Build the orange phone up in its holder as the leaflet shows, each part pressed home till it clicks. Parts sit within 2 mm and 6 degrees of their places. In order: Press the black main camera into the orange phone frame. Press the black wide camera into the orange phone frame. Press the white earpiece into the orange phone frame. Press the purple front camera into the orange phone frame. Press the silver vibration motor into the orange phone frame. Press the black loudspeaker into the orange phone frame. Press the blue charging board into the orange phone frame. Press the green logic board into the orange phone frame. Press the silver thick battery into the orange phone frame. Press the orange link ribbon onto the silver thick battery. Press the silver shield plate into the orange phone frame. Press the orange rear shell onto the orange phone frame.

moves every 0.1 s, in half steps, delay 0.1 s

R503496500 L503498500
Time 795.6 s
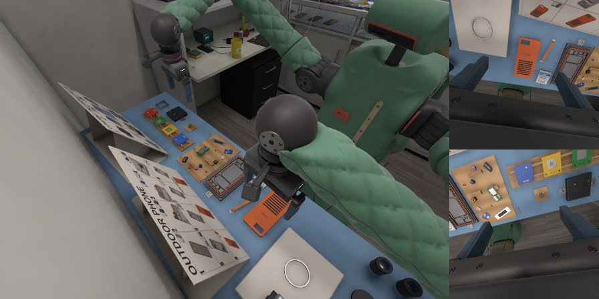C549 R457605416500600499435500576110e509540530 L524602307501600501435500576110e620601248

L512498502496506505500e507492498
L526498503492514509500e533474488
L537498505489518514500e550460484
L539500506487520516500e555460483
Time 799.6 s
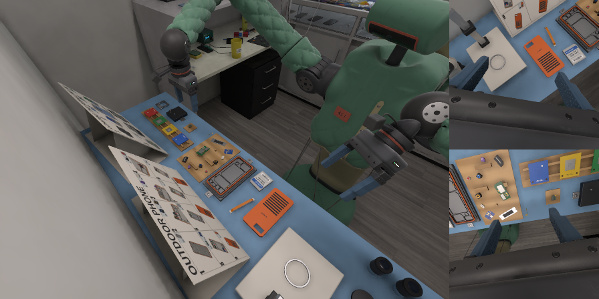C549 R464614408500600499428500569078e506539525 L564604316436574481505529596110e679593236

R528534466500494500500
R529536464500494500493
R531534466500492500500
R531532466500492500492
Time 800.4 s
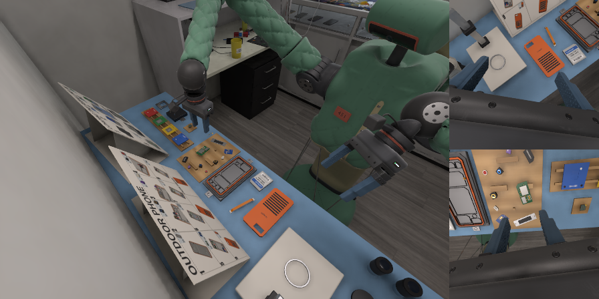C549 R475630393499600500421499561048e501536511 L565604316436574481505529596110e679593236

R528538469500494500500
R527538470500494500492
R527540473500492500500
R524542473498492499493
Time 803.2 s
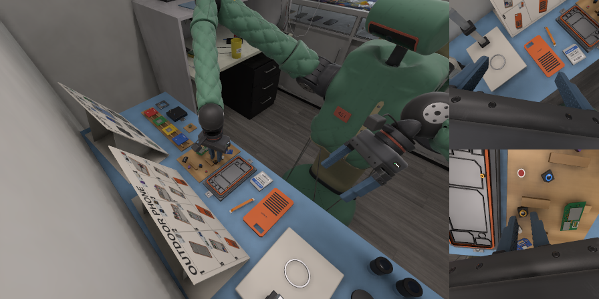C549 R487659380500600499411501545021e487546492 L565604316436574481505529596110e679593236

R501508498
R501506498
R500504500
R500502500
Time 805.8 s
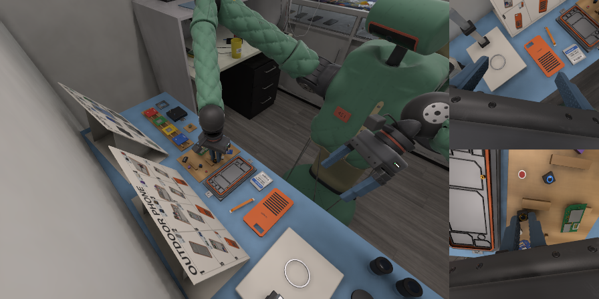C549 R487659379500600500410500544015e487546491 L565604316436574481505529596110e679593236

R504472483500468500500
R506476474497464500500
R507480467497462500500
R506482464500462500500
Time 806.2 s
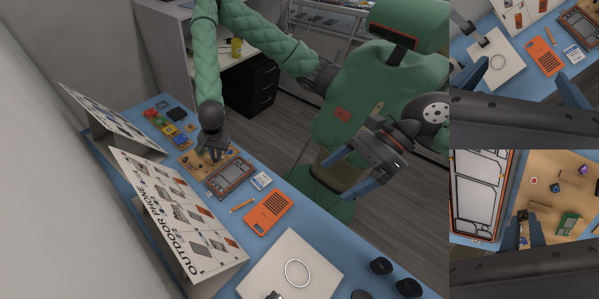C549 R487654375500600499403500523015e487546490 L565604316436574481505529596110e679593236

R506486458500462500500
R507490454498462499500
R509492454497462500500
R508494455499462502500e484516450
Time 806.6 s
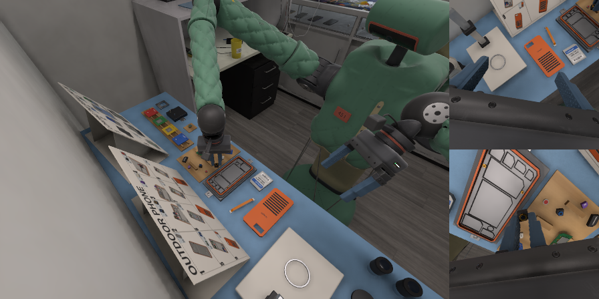C549 R488651367501600499400501495015e485546483 L565604316436574481505529596110e679593236

R507496454499460502500
R505498455498462499500
R504498457498462499500
R504502460497462500500
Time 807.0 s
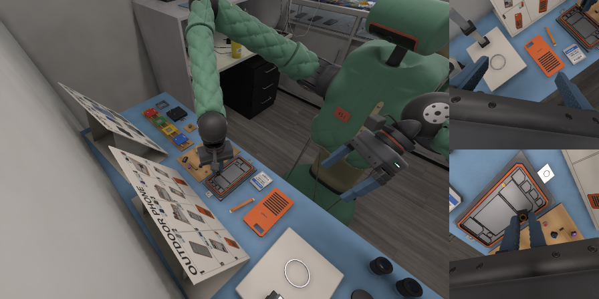C549 R489651357501600498405500468015e483548475 L565604316436574481505529596110e679593236

R505504463497462500500
R505508465499462502500
R504510473499466502500
R505512478500472500500
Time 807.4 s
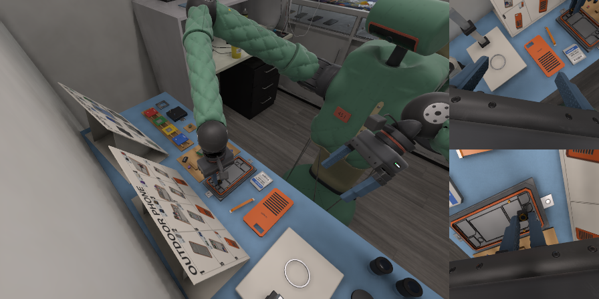C549 R490652348501600497418500443015e481551467 L565604316436574481505529596110e679593236

R503512487498482499500
R504514493498490499500
R501510498
R502506501499498502500
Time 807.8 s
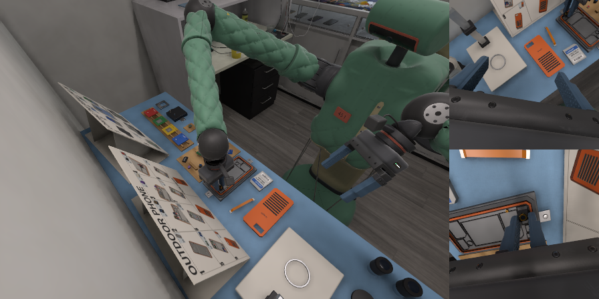C549 R490655344502600497427500432015e479553463 L565604316436574481505529596110e679593236

hold
hold
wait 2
R500500503
R500500503501500498500
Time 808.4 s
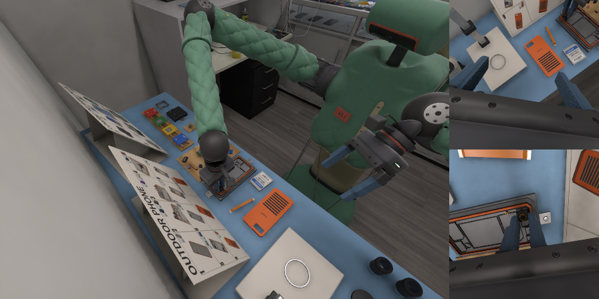C549 R490657344502600497428499431015e479553463 L565604316436574481505529596110e679593236

R500502503
R500502503502502501500
R503502503502502501500
R503500503
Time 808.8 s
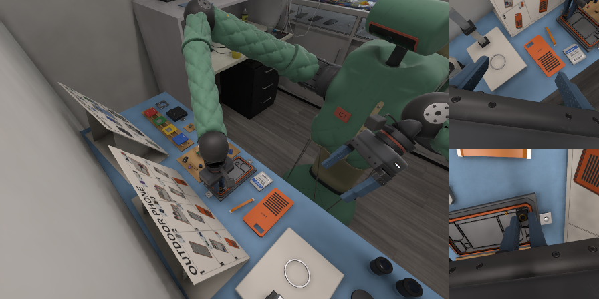C549 R490657344502600498427500431015e479554462 L565604316436574481505529596110e679593236

hold
R500500503
hold
hold
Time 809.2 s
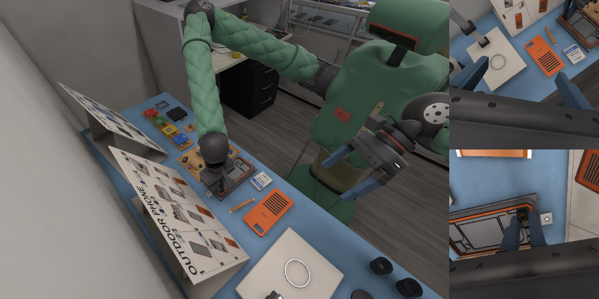C549 R490658344502600498427500432015e479554462 L565604316436574481505529596110e679593236

hold
hold
R500498503
R500500503
hold
R502500501
hold
hold
R500502503
hold
R500498503
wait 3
R502498501
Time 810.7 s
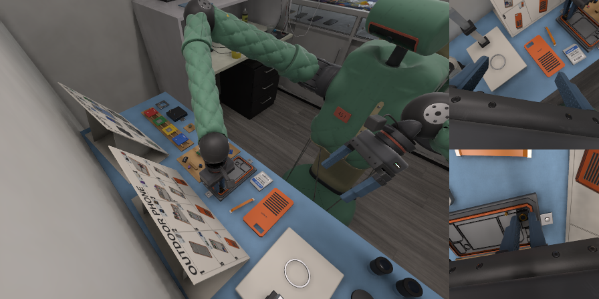C549 R490658344502600498427500432015e479554462 L565604316436574481505529596110e679593236

hold
R502498501500500500505
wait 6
R499494502
R499490502
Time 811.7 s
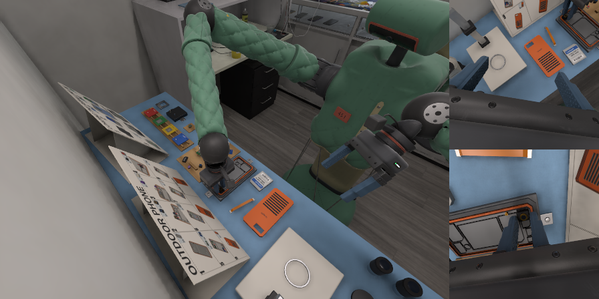C549 R490658344502600499427500432020e479554461 L565604316436574481505529596110e679593236

R502488501
R503488503
R502490501
R502492501
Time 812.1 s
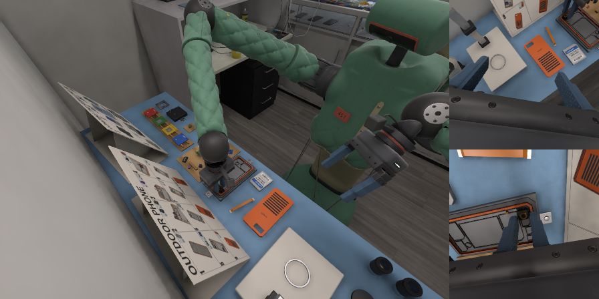C549 R490657344502600498427500432020e480553462 L565604316436574481505529596110e679593236

R503494500502500501500
R504496498502500501497
R504498498502500501500
R503498500
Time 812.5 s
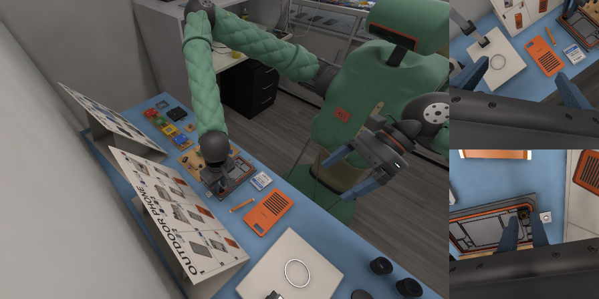C549 R491656344501600499427500432020e480552461 L565604316436574481505529596110e679593236

R502498501502500501497
hold
R502498501499500502497
hold
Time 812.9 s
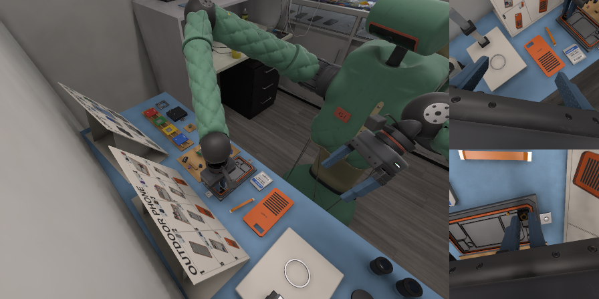C549 R491656344501600500427501432014e480552460 L565604316436574481505529596110e679593236

R500496503500500500497
hold
R502498501500500500497
R502498501
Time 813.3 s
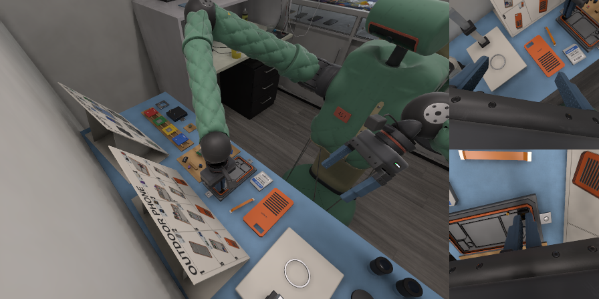C549 R491656344501600500427500432007e480552460 L565604316436574481505529596110e679593236

hold
R500498503
R500500503
hold
R502500501
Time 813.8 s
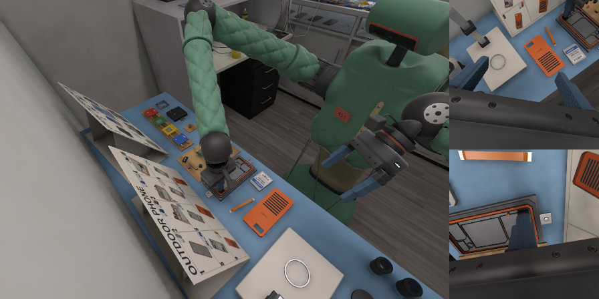C549 R491656344501600500427500432000e480552460 L565604316436574481505529596110e679593236

R502500501
R502500501
R502500501
R500502500
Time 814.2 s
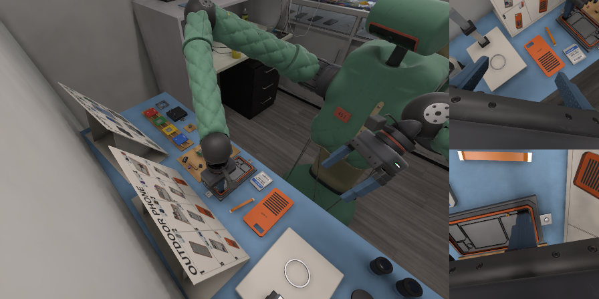C549 R491657344501600500427500432000e480552460 L565604316436574481505529596110e679593236

R500502500
R500502503
hold
hold
R500504503
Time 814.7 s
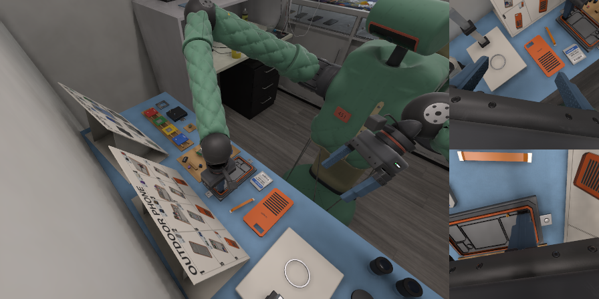C549 R491657343500600500427500432000e480552459 L565604316436574481505529596110e679593236

R500506503
hold
hold
R502508501
hold
R500498503
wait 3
